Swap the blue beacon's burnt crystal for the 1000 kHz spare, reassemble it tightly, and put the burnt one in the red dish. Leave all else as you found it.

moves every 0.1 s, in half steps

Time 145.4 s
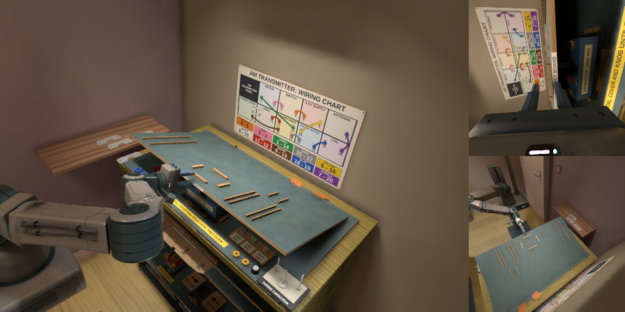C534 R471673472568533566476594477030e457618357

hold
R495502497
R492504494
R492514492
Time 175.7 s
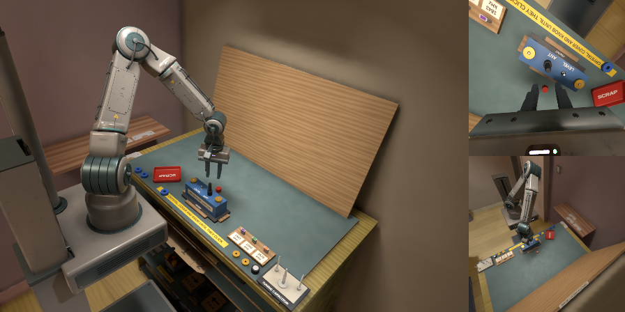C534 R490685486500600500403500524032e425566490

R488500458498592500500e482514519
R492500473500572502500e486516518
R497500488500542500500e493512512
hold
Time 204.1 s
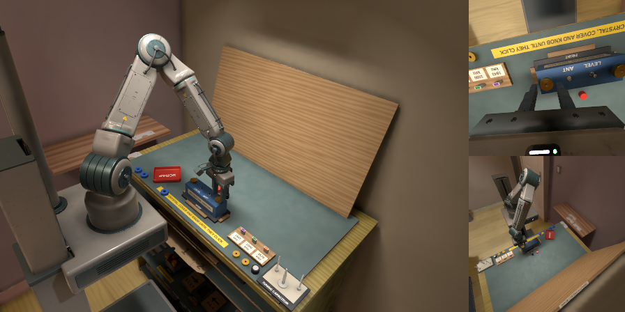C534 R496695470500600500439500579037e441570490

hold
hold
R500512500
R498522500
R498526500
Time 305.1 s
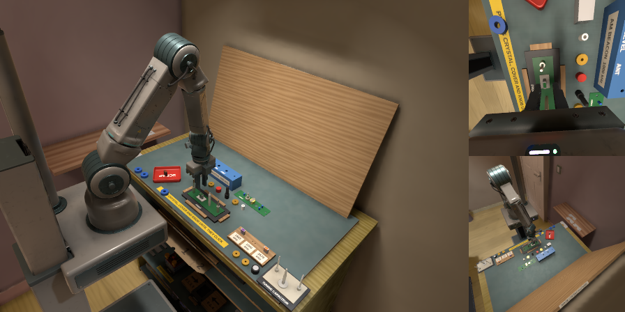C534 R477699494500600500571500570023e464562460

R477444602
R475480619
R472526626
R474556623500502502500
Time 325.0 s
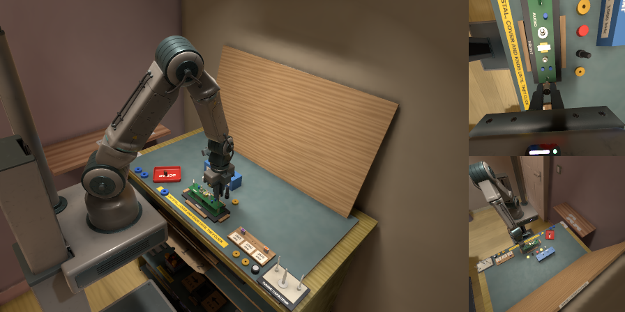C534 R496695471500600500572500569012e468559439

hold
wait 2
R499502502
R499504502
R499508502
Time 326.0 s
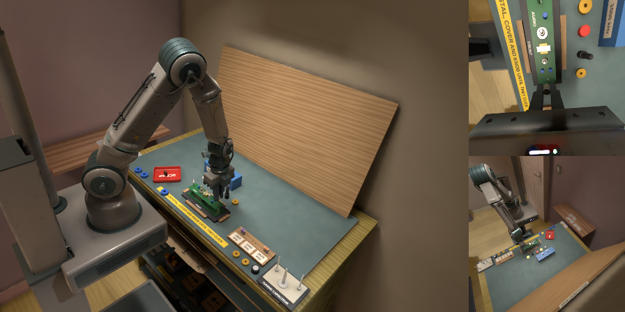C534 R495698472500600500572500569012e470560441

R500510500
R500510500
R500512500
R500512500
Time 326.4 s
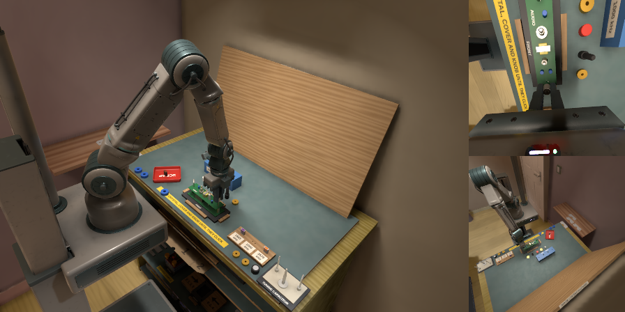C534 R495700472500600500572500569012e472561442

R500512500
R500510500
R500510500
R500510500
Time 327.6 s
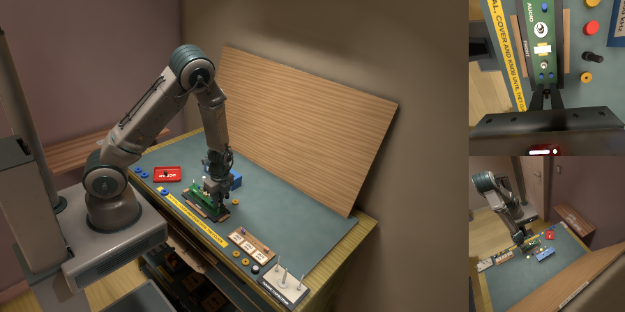C534 R495706472500600500572500570012e475565446

hold
hold
hold
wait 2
R500470500
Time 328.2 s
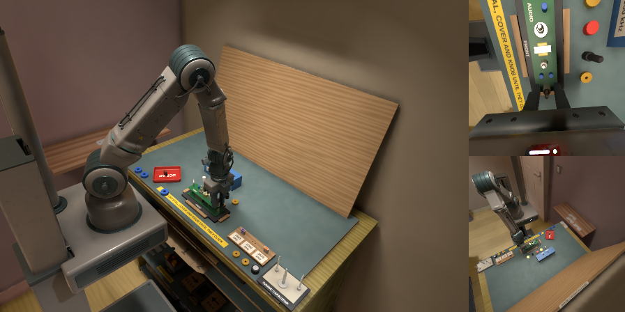C534 R495705472500600500572500570026e475565446

R497442507
R488438529
R478456563
R471478595
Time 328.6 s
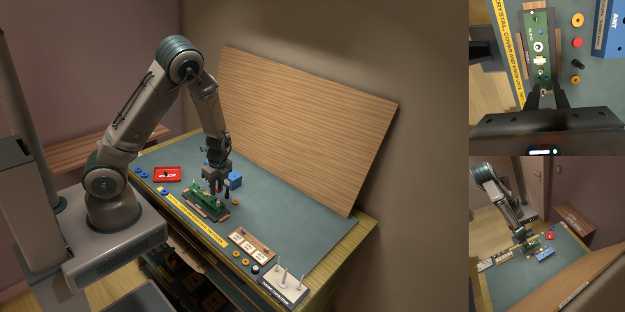C534 R493695480500600500572500569026e468559443

R463492612500500502500
R460500618
R461510622
R461540622
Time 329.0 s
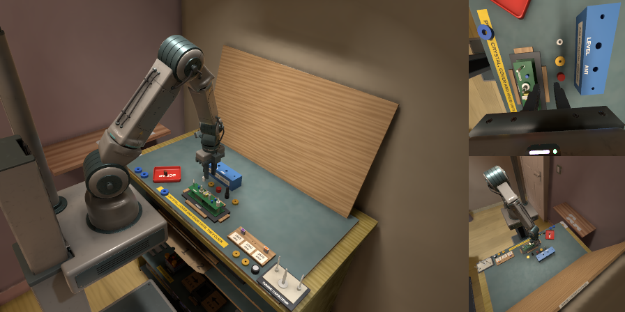C534 R485696505500600500572500569026e467562457

R462570618
R468580598
R478568571
R488540536
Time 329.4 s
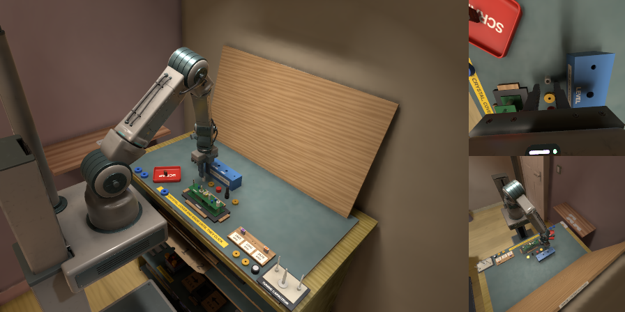C534 R479710523500600499572501569026e469575476

hold
hold
hold
hold
R500500500
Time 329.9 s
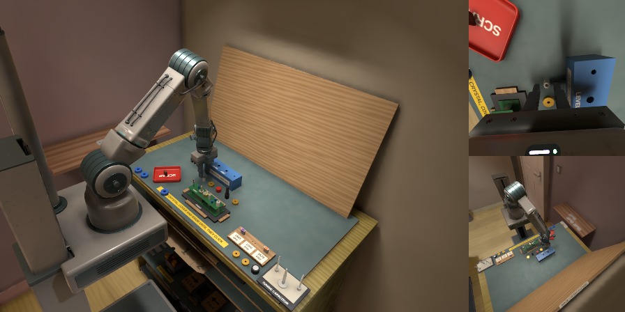C534 R479711523500600500572500569026e469577478

R500508500
R500520500
R500530500
R500532500
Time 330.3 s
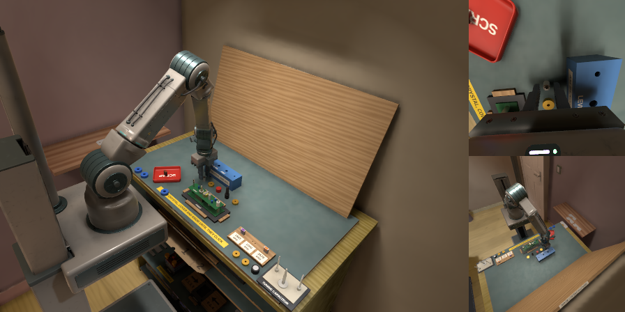C534 R479714523500600500572500570026e470579480

R500524500
hold
R500502500
hold
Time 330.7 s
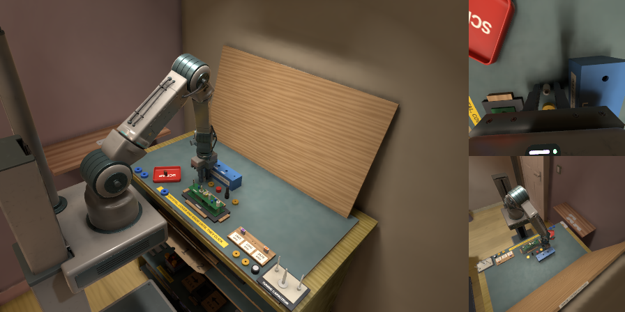C534 R479718523500600500572500569026e470581482

R500500500500500500483
hold
hold
hold
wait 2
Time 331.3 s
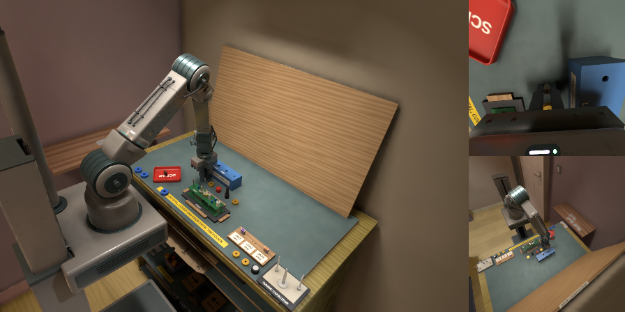C534 R479718523500600500572500569012e470581482

R500474500
R499444496
R492416483
R481406463
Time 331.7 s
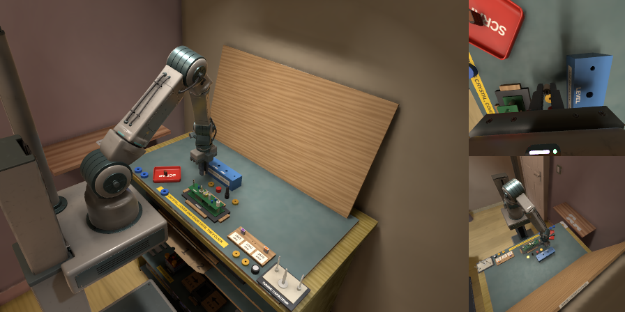C534 R478705521500600500572500569012e468574476

R468412436
R459432413
R456462410
R463488422
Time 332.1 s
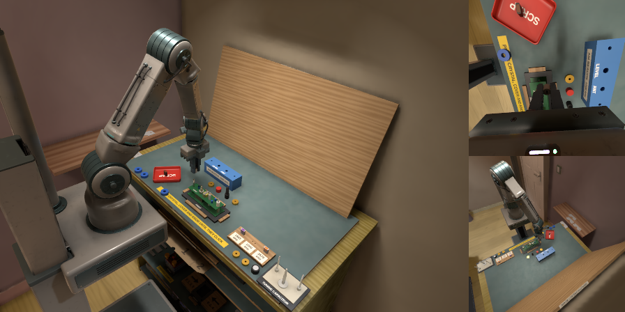C534 R470693505500600500572500569012e459560462

R476508452
R491516480
R497514497
R500506498
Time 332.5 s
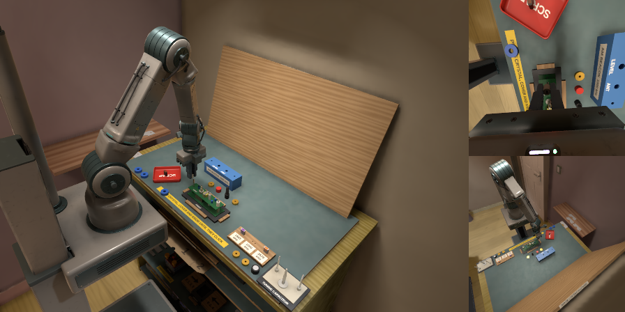C534 R468696500500600500572500569012e457558461

hold
hold
hold
R503500497
R509500494
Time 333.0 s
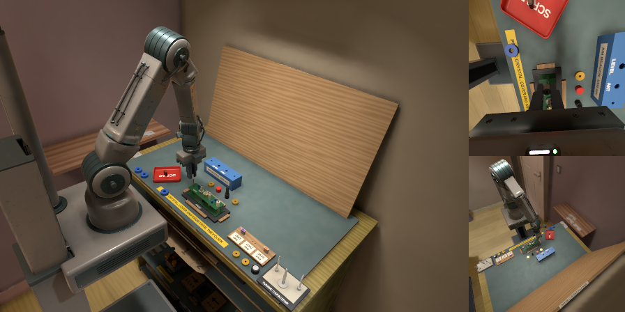C534 R468696500500600500572500569012e458558461

R510500491
R510500491
R506502492
R503506497
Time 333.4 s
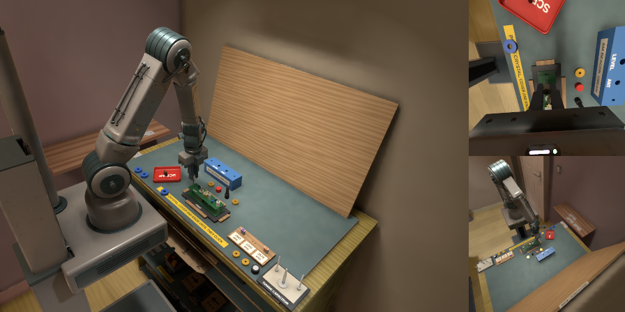C534 R470696498500600500572500569012e459558459

R502510500
R500510500
R500510500
R500512500
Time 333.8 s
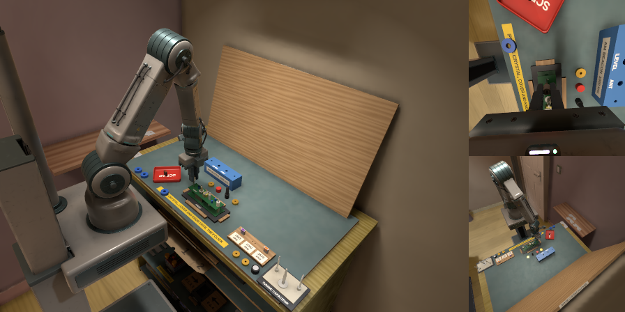C534 R470698498500600500572500570012e459560461

R500512500
R500512500
R500510500
R500510500
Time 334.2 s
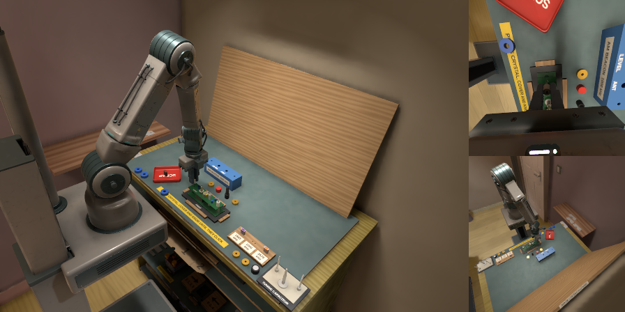C534 R470700498500600500572500569012e460561463

R500512500
R500512500
R500500500
hold
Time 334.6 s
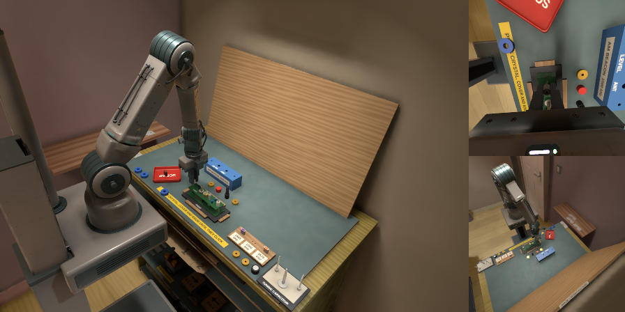C534 R470701498500600500572500570012e460561463

hold
hold
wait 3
R501498498
hold
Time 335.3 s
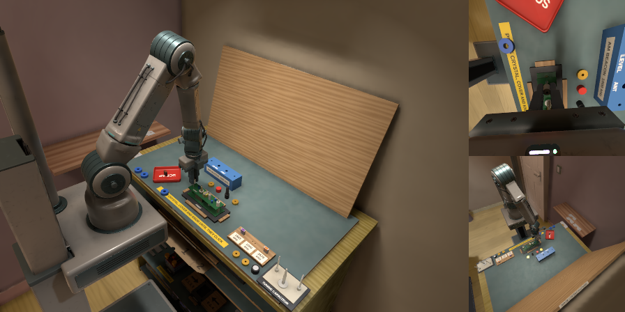C534 R470701498500600500572500569012e461561463

R500504500
R500510500
R500500500
hold
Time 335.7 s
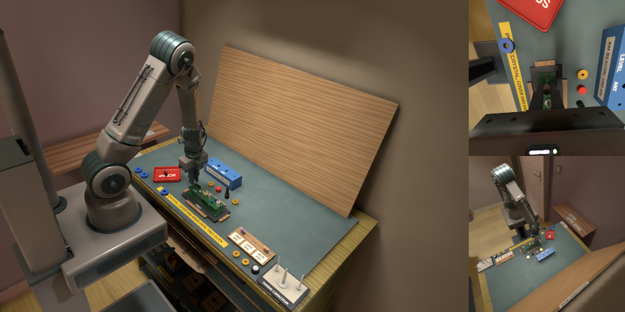C534 R470701498500600500572500569012e461561463

hold
hold
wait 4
R500498500
R498500500
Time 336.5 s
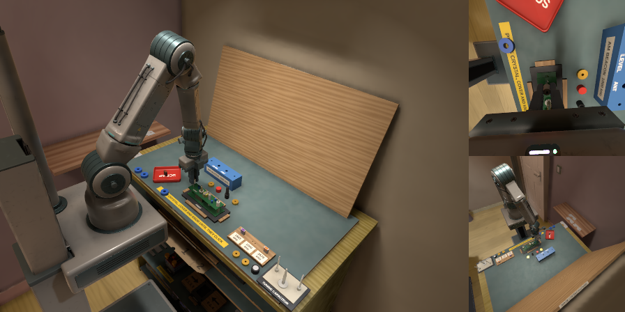C534 R470700498500600500572500569012e460561463

R498506500
R500510500
R502512501
R500510500
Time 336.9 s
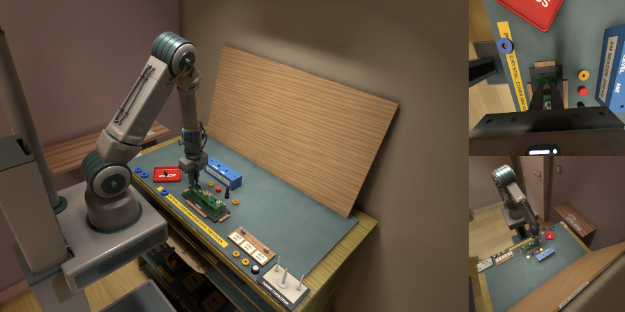C534 R470702498500600500572500569012e461562465

R500510500
R500510500
R500512500
R500512500
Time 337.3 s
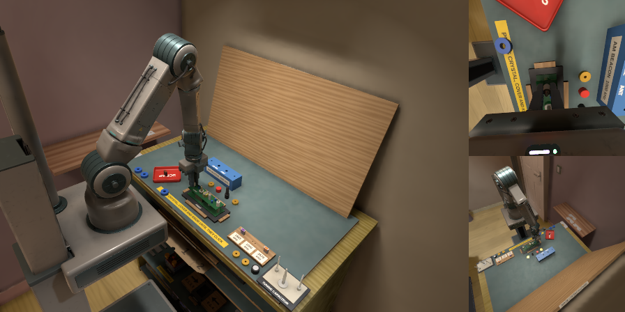C534 R470705498500600500572500570012e462564467

R500510500
R500508500
hold
R500500500
hold
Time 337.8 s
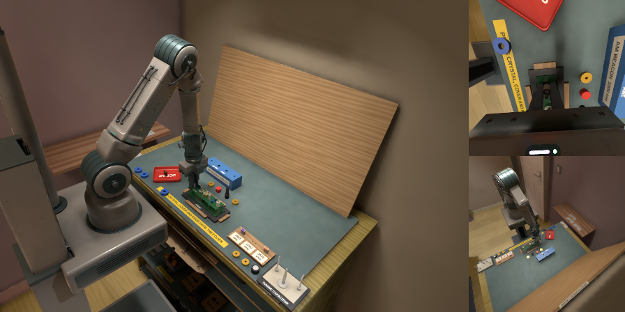C534 R470706498500600500572500569012e462565468

R500500500500500498514
hold
R500500500500500500500
hold
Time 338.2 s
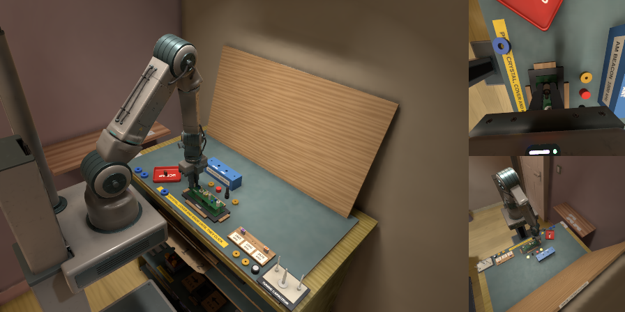C534 R470706498500600500572500569012e461564469

hold
hold
hold
hold
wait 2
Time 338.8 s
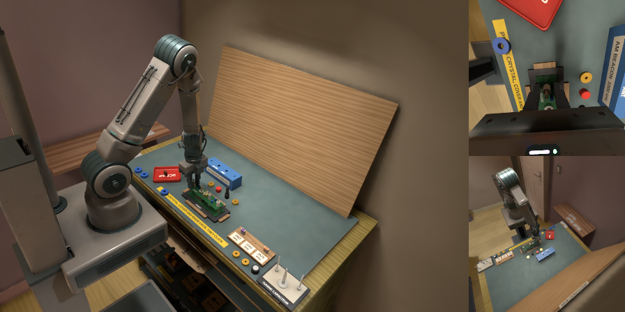C534 R470706498500600500572500569026e462565468

R500474500
R500448500
R505440503
R511452512
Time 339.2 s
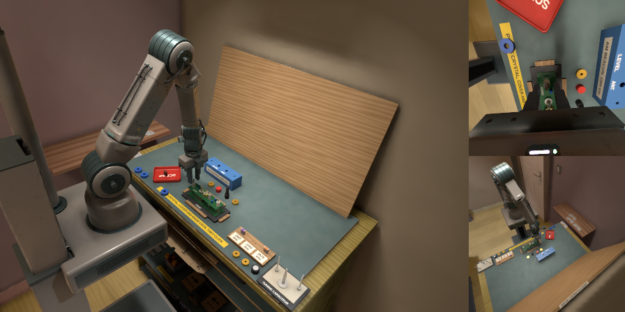C534 R470698499500600500572500569026e459560462

R536474539
R558490562500500500540
R576498577500500500540
R579500584500500500540
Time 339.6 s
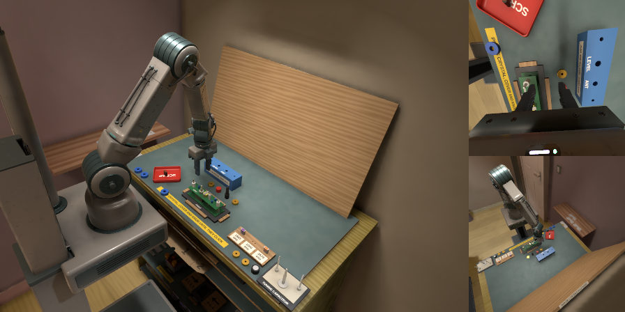C534 R481694510500600500572500569059e464563462

R581506584500500500514
R579516582
R565530567502498500500
R546540547
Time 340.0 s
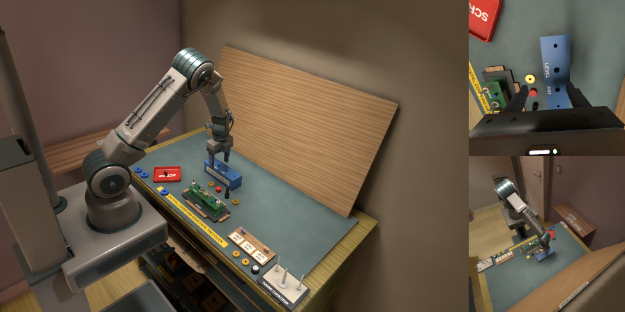C534 R496698526500600499572501570073e474575469

R524530523
hold
hold
hold
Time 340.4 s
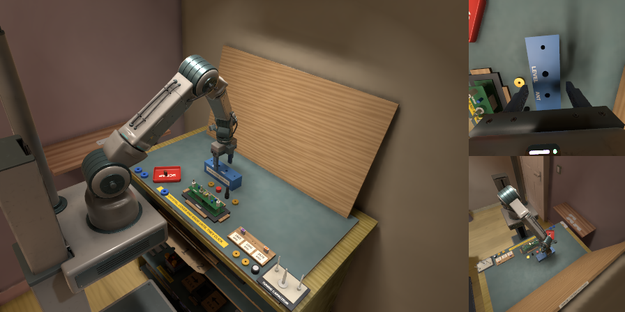C534 R499702529500600500571500570073e477579472

R500520500
R500540500500502500500
R498548500
R500542500
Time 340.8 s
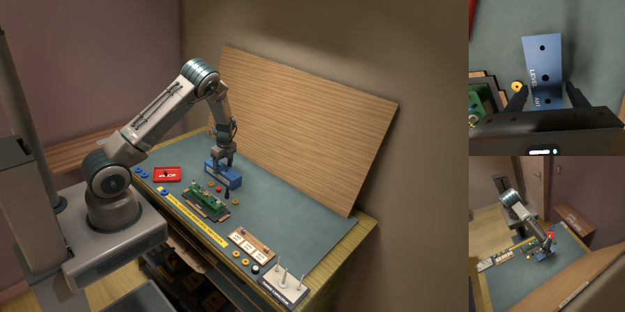C534 R499708529500600500572500569073e478582474

R500524498
hold
R500500500
R500500500500500500479
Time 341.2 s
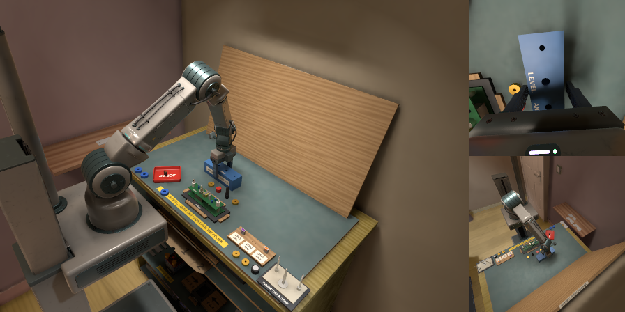C534 R499711528500600500572500569073e479584476

hold
hold
hold
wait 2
R500472500
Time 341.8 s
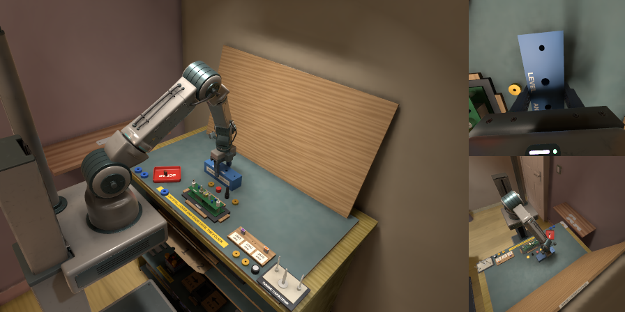C534 R499711528500600500572500569058e479584476

R499440496
R493406479
R483394455
R472402424
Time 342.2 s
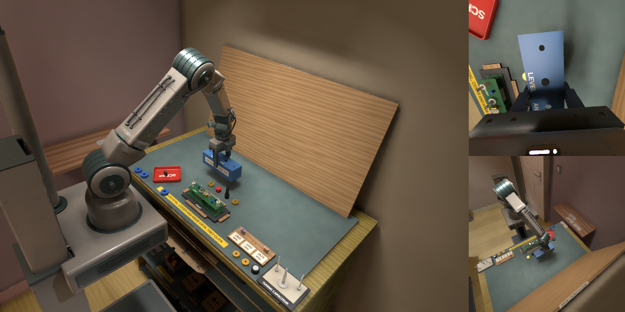C534 R497692523501600500572499569058e474573467

R462424398
R458458384
R458486384
R459500386498498500500
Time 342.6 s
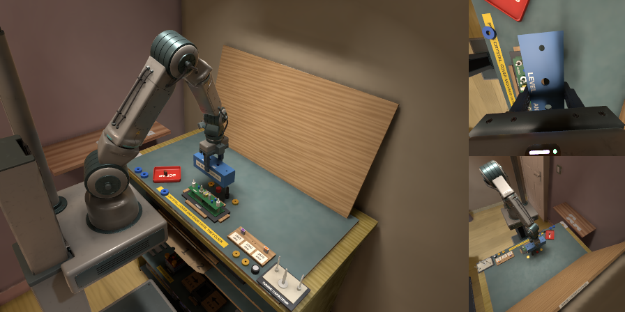C534 R490685503500600501572499569058e464559452

R460502392
R471502419
R482508451
R493538481
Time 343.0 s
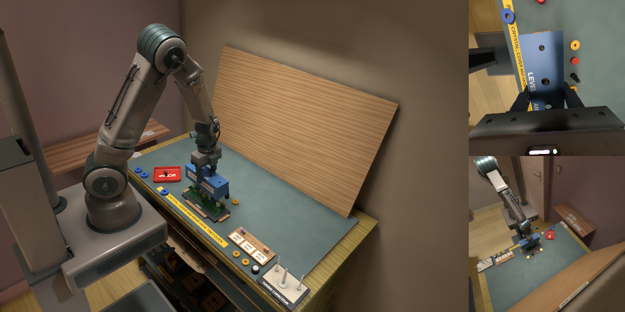C534 R483687485500600500571500570058e458553444

R499570494
R500582500
R502570501
R500540500
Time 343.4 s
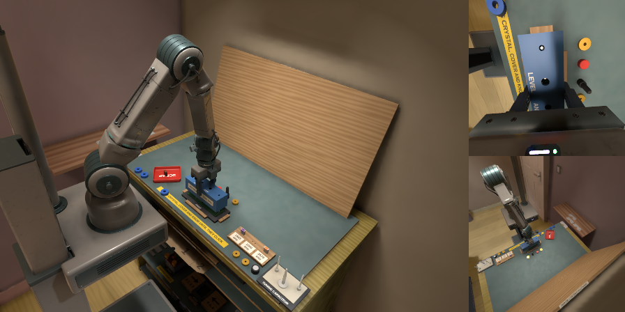C534 R483702485500600500571500570058e467561453

hold
hold
hold
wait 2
R500500500
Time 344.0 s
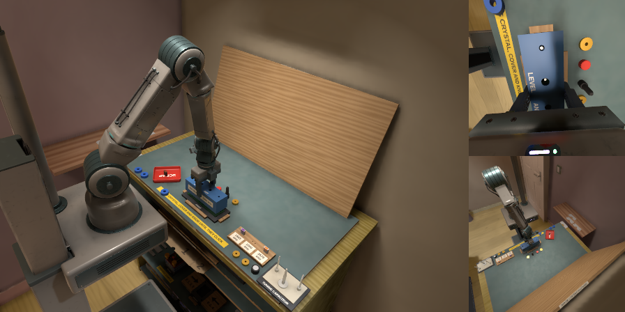C534 R483702485500600500571500570058e467562455

R500500498500502500500
R500502498
R498506499
R498508500
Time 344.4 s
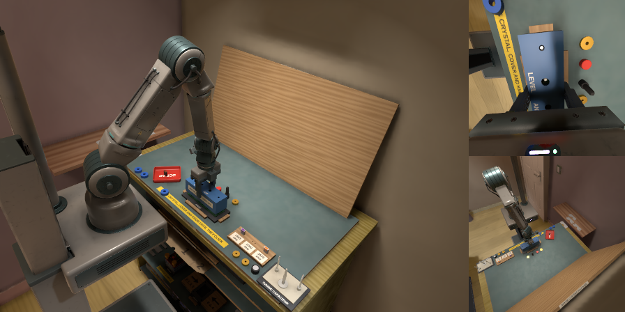C534 R483703485500600500572500569058e468563456

R500510500
R500508500
R500508500
R500508500
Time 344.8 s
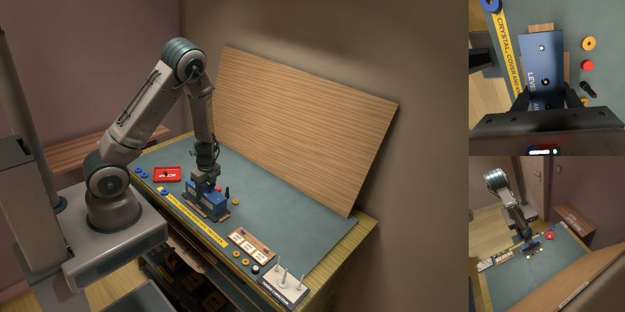C534 R483705485500600500572500569058e469564457

R500510500
R500510500
R500508500
R500506500
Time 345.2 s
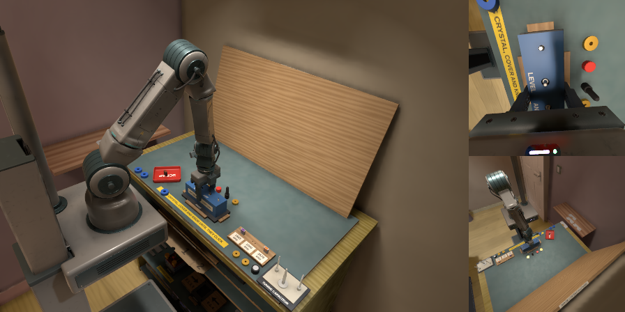C534 R483708485500600500572500570058e469565459

hold
hold
R500502500500500500516
hold
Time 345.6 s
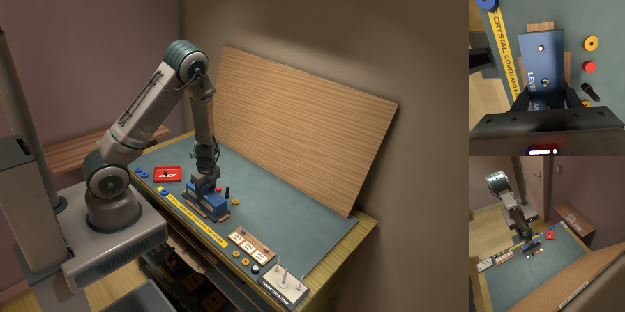C534 R483708485500600500572500569070e470566459

hold
hold
hold
hold
R500472498
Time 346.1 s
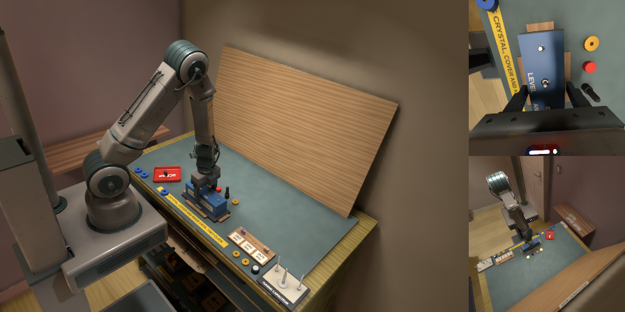C534 R483708485500600500572500570074e470566460

R500446498
R500434498
R499442504500498500500
R505464530500490500500
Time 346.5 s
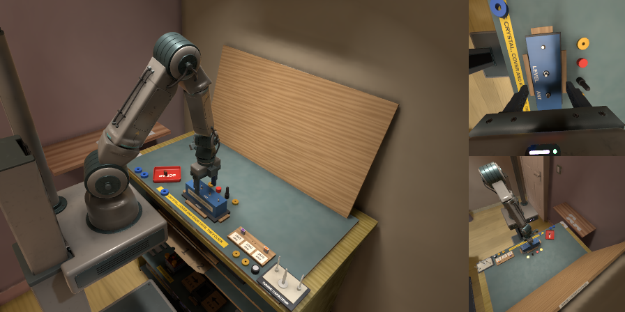C534 R483697485500600500572500570074e464559451

R509486555500478500464
R512500586500462500500
R517502605500450500500
R515504605500450500500
